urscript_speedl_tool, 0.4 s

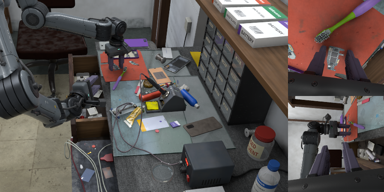R -138 768 1071, 31 12 94, 21 96 -19, 30. L -75 888 1381, 0 100 0, -87 0 -50, 43. Base. Camera 902, 4 61 79, 100 -7 0

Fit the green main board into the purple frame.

speedl(in_tool([0.000, 0.000, 0.000, 0.00, 0.00, 0.00]), a=5) # right
rq_move(172) # right
speedl(in_tool([0.000, -0.001, 0.001, 0.00, -0.01, 0.01]), a=5) # left
rq_move(182) # left
set_base([0.000, 0.000, 0.000])
